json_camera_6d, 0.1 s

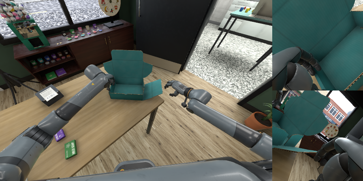R 235 1 721, -25 26 93, -45 -88 12, 44, tips 17 17 123, 26 77 124, 6 77 125, -15 77 121. L -184 -29 732, -2 68 73, -21 71 -67, 44, tips 17 -16 123, 26 -77 124, 6 -76 124, -15 -78 121. Base. Head -6 50. Camera 642, 0 -64 -77
{"right": {"position": [0.235, 0.001, 0.721], "rotation": [-0.856, 0.389, -0.340, -0.450, -0.885, 0.121], "gripper": 0.044, "thumb": [0.017, 0.017, 0.123], "index": [0.026, 0.077, 0.124], "middle": [0.006, 0.077, 0.125], "ring": [-0.015, 0.077, 0.121]}, "left": {"position": [-0.184, -0.029, 0.732], "rotation": [0.978, 0.164, -0.129, -0.208, 0.715, -0.668], "gripper": 0.044, "thumb": [0.017, -0.016, 0.123], "index": [0.026, -0.077, 0.124], "middle": [0.006, -0.076, 0.124], "ring": [-0.015, -0.078, 0.121]}, "base": [0.000, 0.000, 0.000], "head": [-0.098, 0.880]}

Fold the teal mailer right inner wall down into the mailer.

{"right": {"position": [0.239, 0.001, 0.755], "rotation": [-0.812, 0.438, -0.385, -0.495, -0.867, 0.057], "gripper": 0.044, "thumb": [0.017, 0.017, 0.123], "index": [0.026, 0.076, 0.125], "middle": [0.006, 0.077, 0.125], "ring": [-0.015, 0.077, 0.121]}, "left": {"position": [-0.186, -0.020, 0.741], "rotation": [0.978, 0.162, -0.134, -0.210, 0.692, -0.690], "gripper": 0.047, "thumb": [0.017, -0.016, 0.123], "index": [0.026, -0.077, 0.124], "middle": [0.006, -0.083, 0.127], "ring": [-0.015, -0.078, 0.121]}, "base": [0.000, 0.000, 0.000], "head": [-0.098, 0.880]}
